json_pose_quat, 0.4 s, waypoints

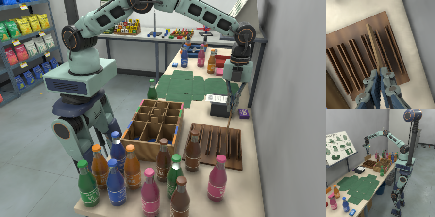R 677 -42 197, 1 0 -100, 100 -10 1, 3. Base. Camera 617 -853 655, -22 83 -52, 97 26 0
{"arm": {"position": [0.677, -0.042, 0.197], "rotation": [0.005, 0.741, 0.672, 0.001], "gripper": 0.003}, "base": [0.000, 0.000, 0.000]}

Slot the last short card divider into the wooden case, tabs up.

{"arm": {"position": [0.624, -0.060, 0.230], "rotation": [0.003, 0.830, 0.558, 0.001], "gripper": 0.000}}
